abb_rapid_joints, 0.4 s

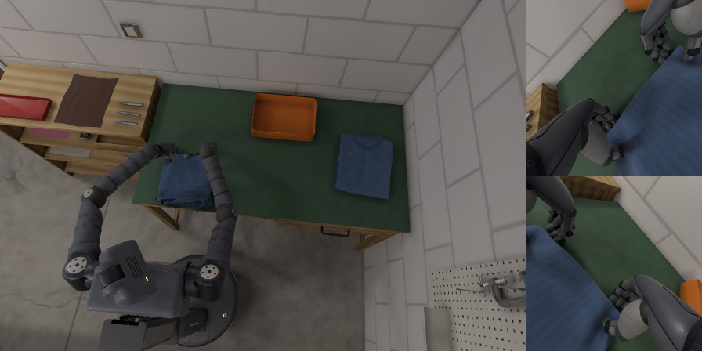R joints 55 4 -37 50 26 -67 10, 709 -78 824, -11 -4 -99, 96 27 -12, 30, tips 15 23 124, 21 68 125, 4 69 125, -12 67 121, -28 72 110. L joints 69 20 -81 58 58 -54 28, 695 116 820, -12 3 -99, -96 25 12, 31, tips 15 -23 124, 21 -68 125, 4 -69 125, -12 -67 122, -27 -71 109. Torso joints 687. Base. Camera 25 -410 2361, 36 2 -93, 7 -100 0
T_ROB_R: MoveAbsJ [55.0,3.7,-37.1,49.9,26.5,-66.8,10.1], vmax, fine, tool0;
T_ROB_R: g_MoveTo 30.2;
T_ROB_R: Set_thumb [15.4,23.3,124.2];
T_ROB_R: Set_index [20.8,68.2,125.1];
T_ROB_R: Set_middle [4.4,68.6,124.9];
T_ROB_R: Set_ring [-12.4,67.2,121.4];
T_ROB_R: Set_little [-27.9,71.9,109.6];
T_ROB_L: MoveAbsJ [69.2,20.2,-80.5,57.8,58.5,-54.3,28.2], vmax, fine, tool0;
T_ROB_L: g_MoveTo 30.9;
T_ROB_L: Set_thumb [14.8,-23.0,124.2];
T_ROB_L: Set_index [20.8,-68.3,125.3];
T_ROB_L: Set_middle [4.0,-69.5,124.8];
T_ROB_L: Set_ring [-12.2,-67.1,121.7];
T_ROB_L: Set_little [-27.4,-71.2,109.4];
Set_torso [687.5];
Set_base [0.0,0.0,0.0];

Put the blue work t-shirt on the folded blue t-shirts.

T_ROB_R: MoveAbsJ [54.0,4.5,-37.1,52.2,26.3,-67.7,10.7], vmax, fine, tool0;
T_ROB_R: g_MoveTo 18.7;
T_ROB_R: Set_thumb [15.0,29.5,124.3];
T_ROB_R: Set_index [20.8,61.9,125.2];
T_ROB_R: Set_middle [4.4,62.2,124.9];
T_ROB_R: Set_ring [-12.4,59.1,121.5];
T_ROB_R: Set_little [-27.9,62.9,109.6];
T_ROB_L: MoveAbsJ [68.9,21.2,-80.6,59.8,57.8,-54.6,29.3], vmax, fine, tool0;
T_ROB_L: g_MoveTo 19.1;
T_ROB_L: Set_thumb [15.1,-29.2,124.2];
T_ROB_L: Set_index [20.8,-61.4,125.4];
T_ROB_L: Set_middle [4.1,-63.1,124.8];
T_ROB_L: Set_ring [-12.2,-59.1,121.7];
T_ROB_L: Set_little [-27.5,-63.1,109.4];
Set_base [-0.1,0.0,0.0];
